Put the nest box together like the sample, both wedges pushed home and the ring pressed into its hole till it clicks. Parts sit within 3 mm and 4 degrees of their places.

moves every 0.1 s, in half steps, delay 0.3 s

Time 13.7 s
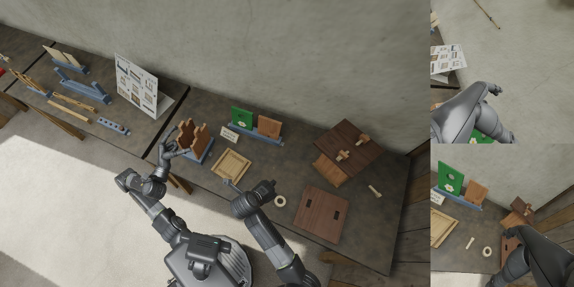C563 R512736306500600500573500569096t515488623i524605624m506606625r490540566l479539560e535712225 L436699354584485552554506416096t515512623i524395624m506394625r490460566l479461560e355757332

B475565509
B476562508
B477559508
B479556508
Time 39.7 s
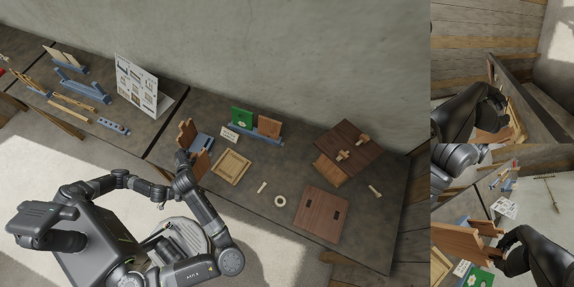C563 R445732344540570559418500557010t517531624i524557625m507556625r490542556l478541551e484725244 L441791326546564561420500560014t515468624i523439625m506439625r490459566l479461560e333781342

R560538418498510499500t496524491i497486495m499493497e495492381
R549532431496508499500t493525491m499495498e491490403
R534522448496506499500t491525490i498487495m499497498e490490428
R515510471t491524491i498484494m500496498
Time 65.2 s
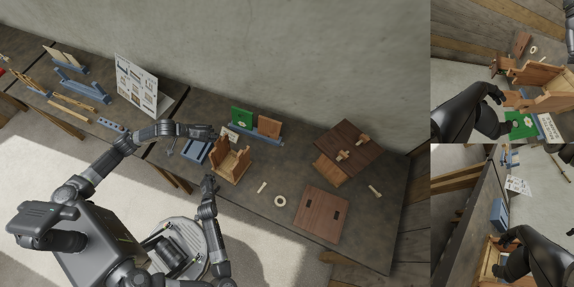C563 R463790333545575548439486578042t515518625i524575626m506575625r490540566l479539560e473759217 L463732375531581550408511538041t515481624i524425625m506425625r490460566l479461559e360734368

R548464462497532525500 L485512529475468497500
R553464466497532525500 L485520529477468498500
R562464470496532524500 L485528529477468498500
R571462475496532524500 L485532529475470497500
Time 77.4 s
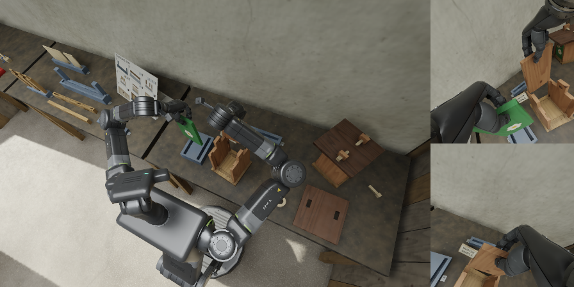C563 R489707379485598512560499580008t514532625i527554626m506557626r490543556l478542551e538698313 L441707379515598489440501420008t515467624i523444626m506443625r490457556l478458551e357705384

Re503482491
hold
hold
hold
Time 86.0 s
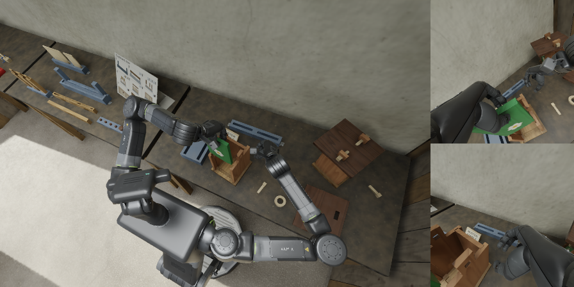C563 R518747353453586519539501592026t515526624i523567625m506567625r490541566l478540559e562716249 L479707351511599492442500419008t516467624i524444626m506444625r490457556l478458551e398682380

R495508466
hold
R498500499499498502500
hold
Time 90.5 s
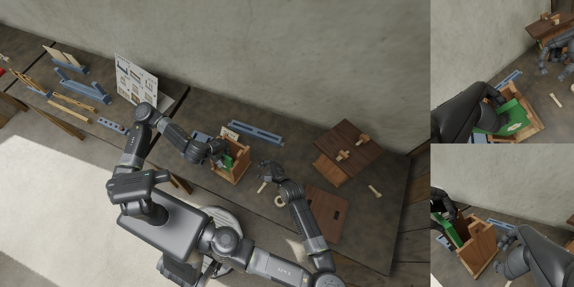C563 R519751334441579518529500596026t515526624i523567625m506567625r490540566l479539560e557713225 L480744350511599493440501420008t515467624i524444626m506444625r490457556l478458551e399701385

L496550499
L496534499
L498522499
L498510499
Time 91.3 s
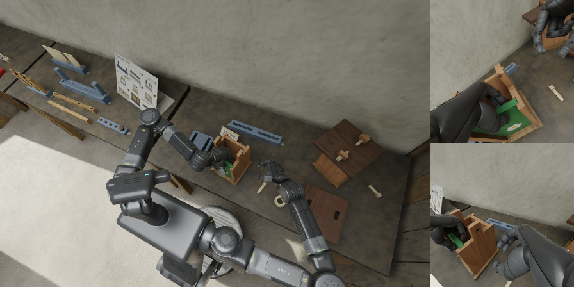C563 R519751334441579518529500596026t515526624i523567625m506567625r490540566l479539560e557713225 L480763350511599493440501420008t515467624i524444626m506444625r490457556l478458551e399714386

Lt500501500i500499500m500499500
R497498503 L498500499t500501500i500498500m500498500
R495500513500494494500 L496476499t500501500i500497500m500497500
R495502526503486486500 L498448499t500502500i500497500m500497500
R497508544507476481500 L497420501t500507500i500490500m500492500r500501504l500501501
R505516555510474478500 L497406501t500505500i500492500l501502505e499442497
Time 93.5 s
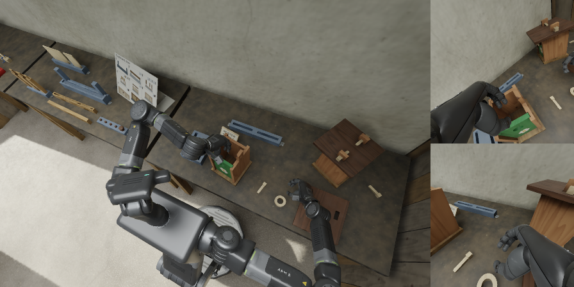C563 R554783321452585523542500591026t515526624i523567625m506567625r490540566l479539560e554711219 L480732350511599493440501420026t515474625i524433626m506433625r490460566l479461559e398696384

hold
R499496502
L498498499
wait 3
Lt500501500i500498500
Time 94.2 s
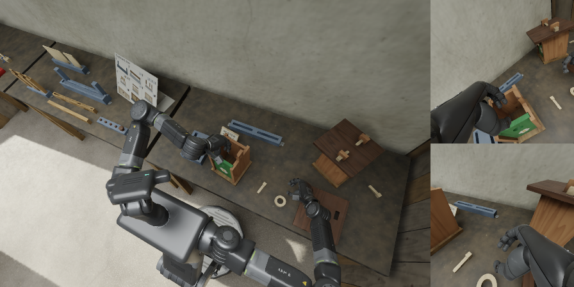C563 R555782322452585523542500591026t515526624i523567625m506567625r490540566l479539560e554711219 L480732350511599493440501420026t515474625i524433626m506433625r490460566l479461560e399696384

Lt500509502i499489502m500507496
Lt500522502i497475502m499519478
Lt500532499i494469499m499521462
Lt500530497i494473496m500513459
Li494485495m501505472
Lm501501488
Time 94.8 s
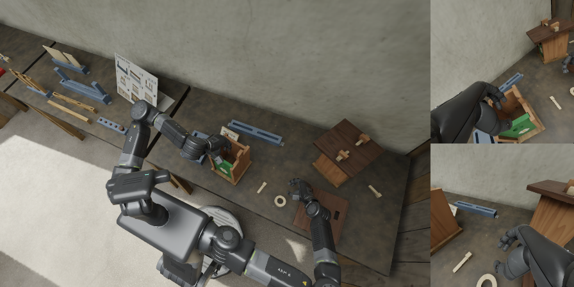C563 R554782322452585523542500591026t515526624i523567625m506567625r490540566l479539560e554711219 L480732350511599493440501420036t515482626i523421628m506442619r490460566l479461560e399696384

Li498497499m501501495
hold
hold
Ri500501500
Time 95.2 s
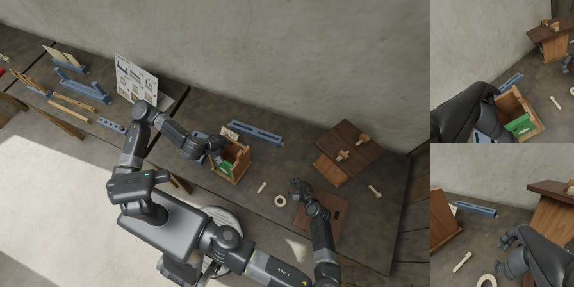C563 R554782322452585523542500591026t515526624i523567625m506567625r490540566l479539560e554711219 L480732350511599493440501420069t515511623i516398625m506456577r490460566l479461560e399696384

Rt500495502i500508502m500494497
Rt500482503i497521503m499483483
Rt500470501i496532500m499477465
Rt500468497i493529496m500484461
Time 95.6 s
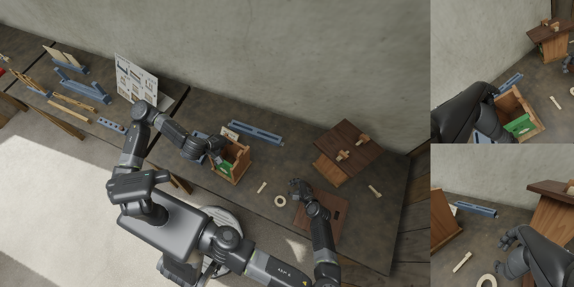C563 R554782322452585523542500591027t515526624i523568625m506567625r490540566l479539560e554711219 L480732350511599493440501420071t515512623i515395624m506456575r490460566l479461560e399696384

Rt501478496i494518495m501493468
Rm501499486
Rm501499494
Rm500500496
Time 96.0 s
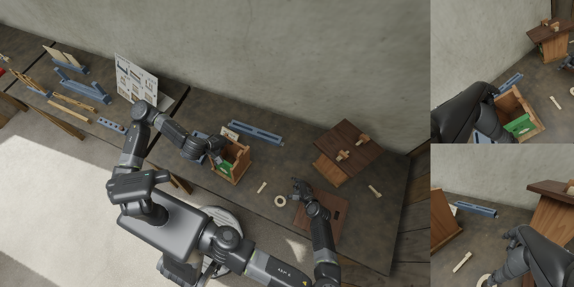C563 R554782322452585523542500591058t514499626i519599626m505544592r490540566l479539560e554711219 L480732350511599493440501420072t515512623i515395624m506456575r490460566l479461560e399696384

Rm500500497 B500499500
B499493500
R497498501 B498484500
B496473500
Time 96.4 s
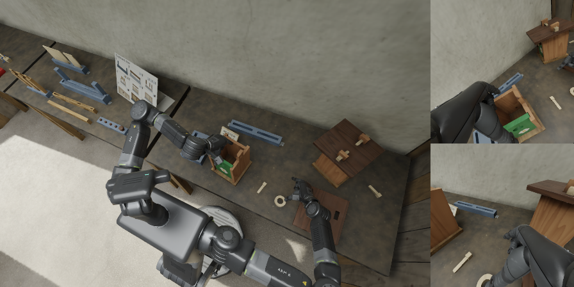C563 R554782322452585523542500591070t515488623i515601625m506543575r490540566l479539560e554711219 L480732350511599493440501420072t515512623i515395624m506456575r490460566l479461560e399696384

B494463500
B493454500
B492449499
B491445499
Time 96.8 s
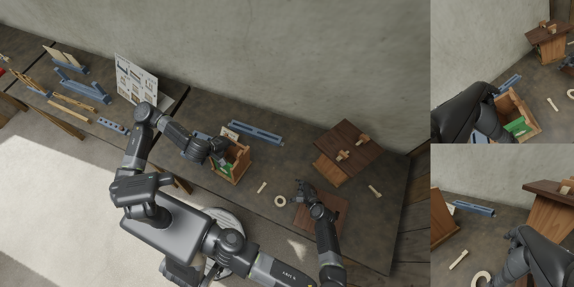C563 R560782318452585522542500591070t515488623i515601625m506543575r490540566l479539560e558711216 L485732347511599493440501420072t515512623i515395624m506456575r490460566l479461560e404695381

B491443500
B492444500
B492446500
B492451499
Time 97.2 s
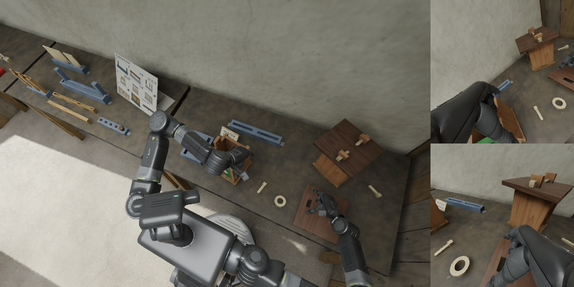C563 R576782306452585523542500591070t515488623i515601625m506543575r490540566l479539560e575711203 L502732335511599493440501420072t515512623i515395624m506456575r490460566l479461560e421695369

B493457500
B495466500
B496476500
B498486500
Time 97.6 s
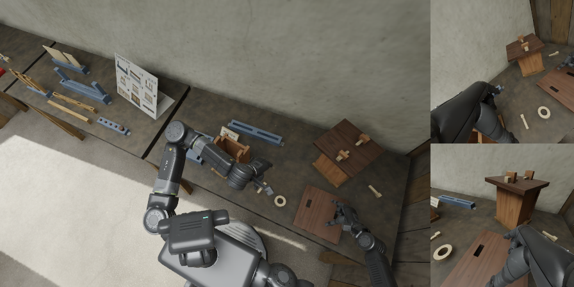C563 R597783292452585523542500591070t515488623i515601625m506543575r490540566l479539560e593711190 L522732320510599493440501420072t515512623i515395624m506456575r490460566l479461560e439696356

hold
hold
hold
hold
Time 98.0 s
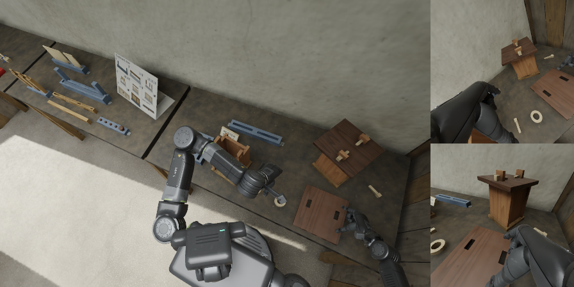C563 R604782286452584523542500591070t515488623i515601625m506543575r490540566l479539560e602711184 L529732315510599493440501420072t515512623i515395624m506456575r490460566l479461560e447696350

hold
R519514490500502500500t500502501i500499500 L504522499499498497500t500493502i499502501
R536530483499504497500t500508501i500496500 L502550507496496492500t500491501i499507501
R555548478498506495500t500512501i500497500 L502584513491494488500i500510501
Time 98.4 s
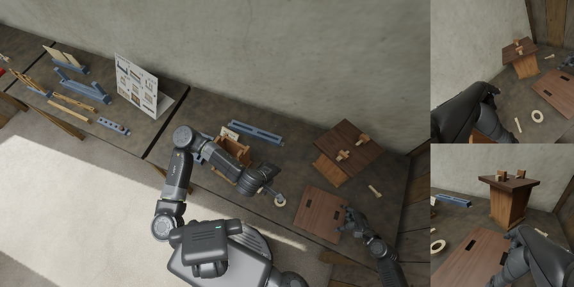C563 R603782287452585523542500591070t515488623i515601625m506543575r490540566l479539560e603711184 L528732316511599493440501420072t515512623i515395624m506456575r490460566l479461560e448696350

R563554474498508495500t500507501 L503600516490492486500t500495500
R558550474 L507612515491492484500i500503501
R546540479499506497500 L512614513491490484500t500489501i500510501m500500498r500499499l500499499e486584503
R526520488t500499499i500509498 L519612507491492484500t500498500i500501500m500500499r500499500l500499500e492580497
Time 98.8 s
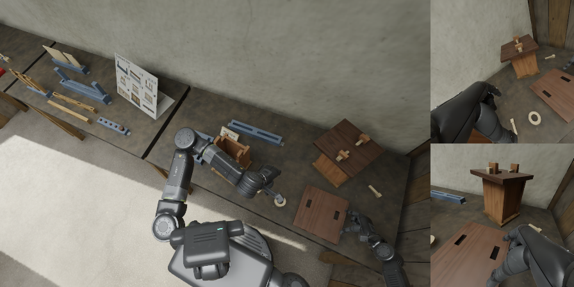C563 R612789284454586523545500589058t515495624i515594627m506543575r490540566l479539560e603712185 L530743317516598490443501418058t515503624i515404625m506456575r490460566l479461560e446702351

Rt500499500i500507498 L526608503491492484500
R498498499t500506501i500499500m500500499r500500499l500500499 L539604497491492484500m500500501r500500501l500500501
Rt500501500i500502499r500501500 L550598491491490484500
Rt499502500i499501499 L564590481491490484500e544576472
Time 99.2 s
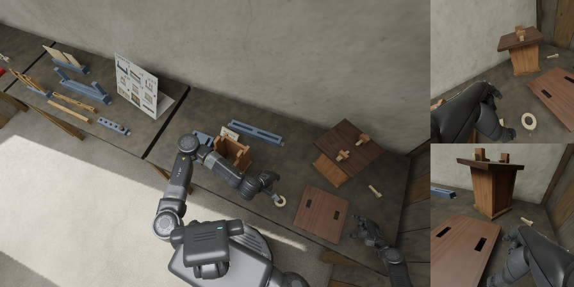C563 R620796280456586524548500588058t515497625i515597627m506543575r490540566l479539560e604714187 L534766319527595485447501415050t515497625i515409626m506456574r490459566l479460559e443719352

Rt499499499i499505498 L573580476493492485500e555568465
Rm500500501l500500501 L582566468492494486500e566558460
Ri500504498 L583554466493494489500e567552456
Ri500504498 L570538470495494492500e562538459
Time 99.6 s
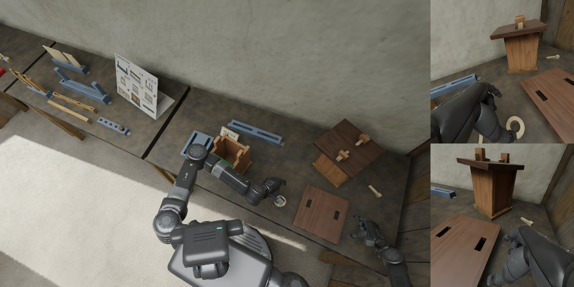C563 R620796280456586524548500588054t515499625i515593627m506543574r490541566l479539559e604714187 L545785316537591481453501412054t515500624i515406625m506456574r490460566l479460560e448735348

Rt500504501i500505499r500499500 L553524477496496492500e547526466
Rt501514501i501495501m500500497r500500498l500501498 L529510489
Rt501500500i500504498m500500499r500499500l501500500
Rt500496499 L499498502
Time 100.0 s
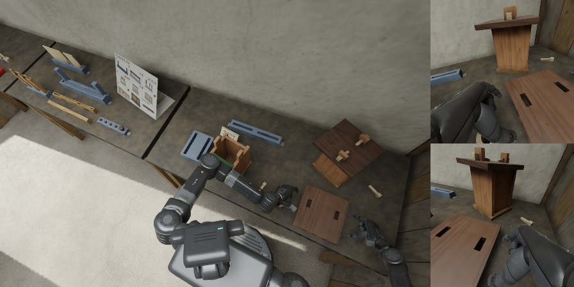C563 R620796280456586524548500588054t515499624i515593627m506543575r490541566l479539560e604714187 L561795310544587479456500410054t515500624i515406625m506456574r490460566l479461560e460746341

Ri500504498m500500501r500500501l500500501
Rt500501500i500499500
Rt500499500i500498500m500500501 L498498499
hold
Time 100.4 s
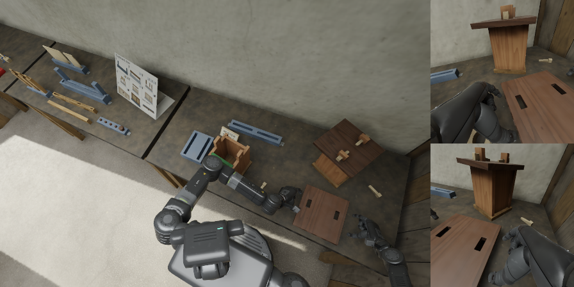C563 R620796280456586524548500588053t515501625i515596626m506543573r490540566l479539560e604714187 L563796309545587478456500410054t515500624i515406625m506456574r490460566l479461560e462747338

hold
hold
hold
L496498501
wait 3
R496520505 L497522501
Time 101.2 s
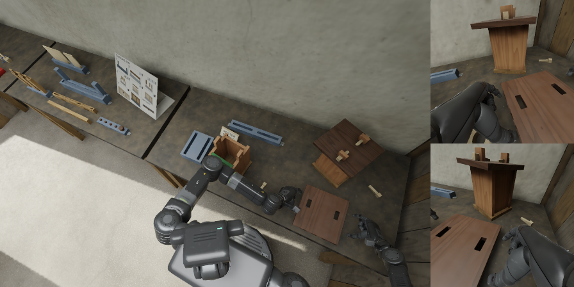C563 R620796280456586524548500588054t515500624i515594625m506543574r490540566l478539560e604714187 L563796309545587478456500410054t515500624i515406625m506456574r490460566l479461560e462747338

R493544508 L497544503
R485556512 L499558502500498500500
R483550513 L507550498e509524482
R478530513 L515532493e519514483
R474510512 L521512489e524504486
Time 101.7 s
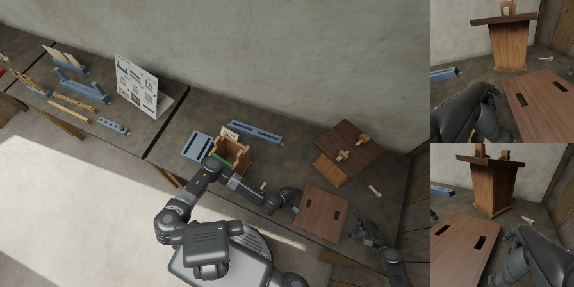C563 R619800281456586524548500588054t515500624i515594625m506543574r490540566l478539560e605716189 L563800309545587478456500410054t515500624i515406625m506456574r490460566l479461560e462750337

R474490512501500498500 L519492490
R479480510 L512482490
R485472505 L507472494
R490468505t504499500 L504466495t505501500
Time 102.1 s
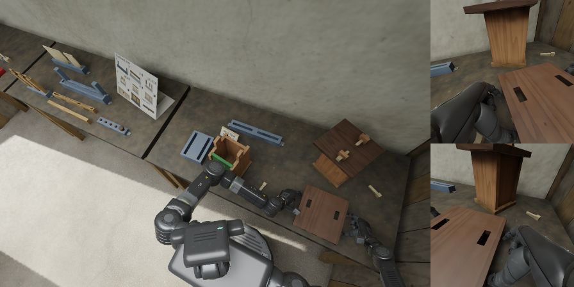C563 R616807283456586524548500588054t515500624i515594625m506543574r490540566l478539560e606719192 L566807309545587479457500410054t515500624i515406625m506456574r490460566l479461560e464753334

R490476503t506499500 L504472495t507501500
R490486505t507499500i502500500 Lt508501501
Rt508499500 Li502499501
Ri503500500 Lt509501501
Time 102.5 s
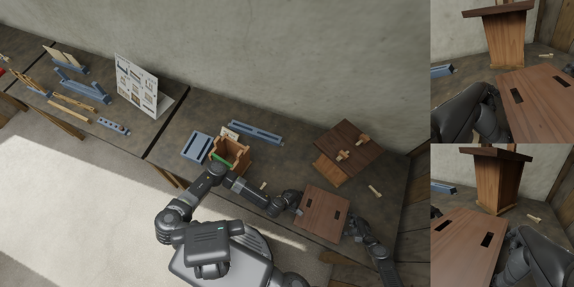C563 R615804284457587524548499588054t511500624i513594625m506543574r490540566l478539560e605717191 L567804308545587479457500410054t510500624i514406625m506456574r490460566l479461560e466752334

Rt509499501 Lt510500500i503499500
Rt509499501 Lt508499501i502500500
Rt510499501i503500501 Lt505490501i502509501m500500498r500500498l500500498
R486482503t510499501 L500478494t505480501i502519501m500500497r500500497
R484456503t511500500 L498454493t505482501i502517501l501500497e508478507
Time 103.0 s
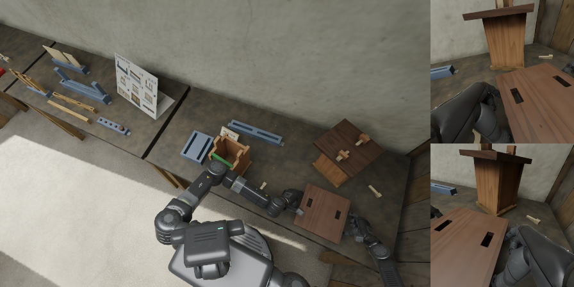C563 R615803284457587524548499588054t511499624i514594625m506543574r490540566l478539560e605717190 L567803308545587479457500410055t511501624i514406626m506456574r490460566l479461560e466751334

R477426498i503500500 L495422490t505490500i501510500m500500497r500500497e507464515
R472398496t504504501i502495501m500500499r500500499l501500499 L488396487499502497500t505501500i501499500m500500497r500500497l501499498e507452522
R465384491499502502500t501513501i501487501m500500497r500500497l501500497 L480380484t505506500i501495500m500500497l500500498e504446525
R463378491t501516501i501484501 L478376484501504498500t505508501i501494500m500500497r500500497l500500498e506440524
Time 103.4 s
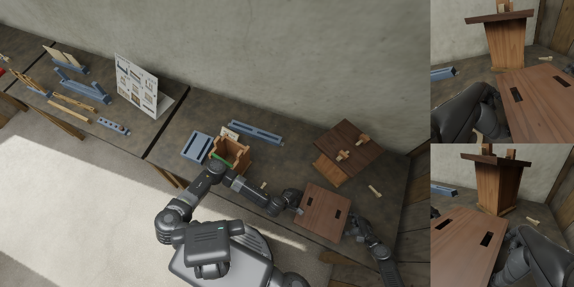C563 R614798284457587524548499588055t514499625i514594626m506543574r490540566l478539560e605716189 L567798308545587479458500409034t511487625i514419626m506456572r490460564l479460557e466750335

R463378491t502512501i502488501m500500497r500500497 L478374484t505508501i501493500m500500497l500500498e510438519
R465376491t503504500i502496500m500500497r500500497l501500497 L478376485t505507500i501494499m500500499r500499499e512438515
R466376490500500500500t503498500i501503500m500500497r500500497e470480459 L478374485t505506500i502494500m500500501l500500501e510438514
R466376490t503495500i501504500m500500497r500500497 L478374485m500500502r500499502e514434509
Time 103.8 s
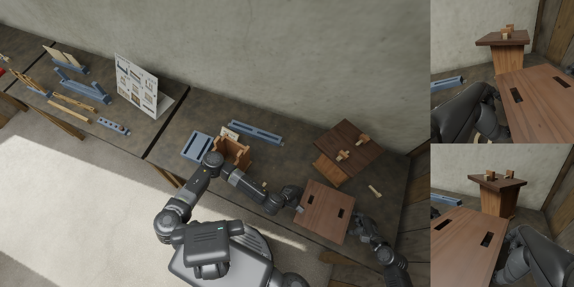C563 R609777282457587525549500587040t512509625i514584626m506543572r490540564l479539557e600708180 L563777306545587479457501410040t510491625i514415626m506456568r490460560l479460555e465740340

R466376490t504494500i501505500m500500497l500501498 L478374485498504499500t505505500i502496500m500500503l500500502e512434507
R466378490499500502500t504494500i501505500r499501499l499501499 L476376485m500500503r500500503l500500502e508432507
R465378491t504494500i501506500m500500501r499501500l500501501 L475376487
R465376491t504495500r500501502l500500502 L475374487i501498500m500500502e510424502
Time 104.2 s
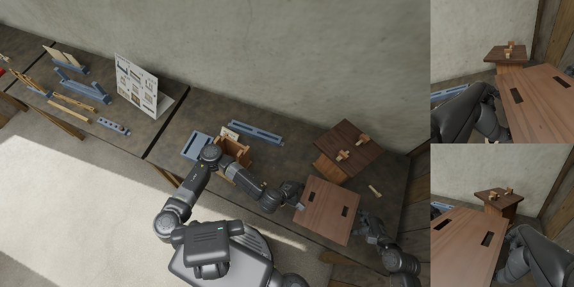C563 R605754279458587525550499587040t511509625i514585626m506543568r491540560l480539555e594704172 L558754304545587479456501410047t510495625i514410626m506456568r491459561l479460555e466728343

R466378490502500501500t505495500m500500503l500499502 L477376487500504500500r500501501l501501501e503402499
R466378490502502501500i502503500m500500503r500500502l500499502 L477376487e491378497
R463376491r500500502 L474374488e479370492
R460378492499500502500t504499500i502501500 L470378489t505501500i502500500e471374487
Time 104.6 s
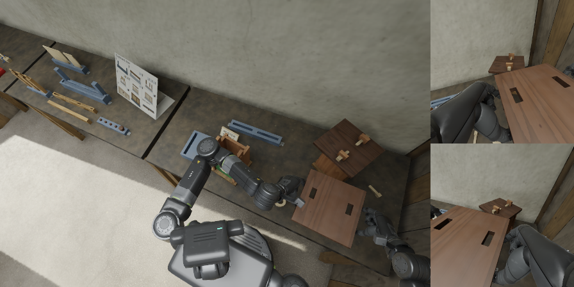C563 R600734277458587525550500586046t510506625i513589626m506543568r490541560l479540555e591702168 L554734302545586477455500411049t511497625i514409626m506456571r491459563l478460557e467716345

R453382500499500502500t504501500i502498500m500500499r500500499l501500500 L462382499501502498500t505500500i502501500m500500499r499500499l500499499e462398488
R439392514t504502500i502497500m500500497r500500497l500501498 L451390512500504500500m500500498r499499498e445414493
R423416531500502500500t505500500i502499500 L433414531500506500500t505501500i502499500e422442503
R407444549500502500500t505498500i502501500 L418442549e404474518
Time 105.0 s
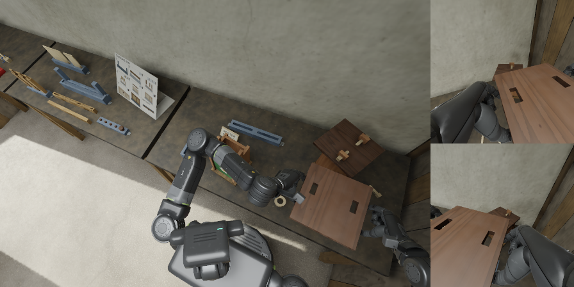C563 R594709275458587526552499586047t511505625i513590626m506543571r490541563l478539557e594704171 L548709300545587477454500411048t510496625i513410626m506456572r491460564l479461558e463693344

R400482564500504500500i502502500 L411482563500504500500t505503500i502498500r500500501e400516529
R399510572t504497500i502503500m500500501r500500501l501500501 L412510572500506500500t504503500m500500501e398544533
R404530571499502502500t504497500m500500502r500500502 L416530573l500501501e395558530
R409542569499502502500i502503500m500500503l501499502 L419542570500504500500i501498500m500500502e396570524
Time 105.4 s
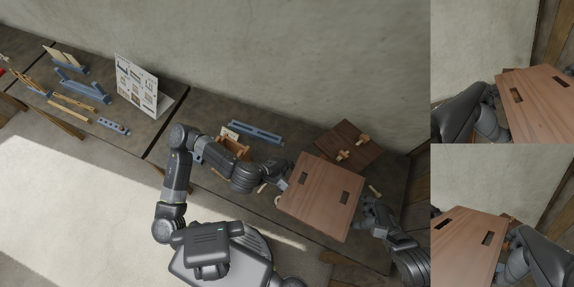C563 R580695281458587527553499585046t511505624i513589626m506543568r490541560l478540555e607710194 L535695307544587476452501412048t511496624i513410626m506456570r490459562l479460557e448681345

R411546570t505496500r500500502 L420548567500504500500r500500501e399578514
R411548570502502501500m500500502l500499502 L422548567t504503500i502498500
R411548570502504501500i502503500r500500502 L421548569500504500500i502498500
R409548569m500500501 L419548570500506500500m500500501l501500501
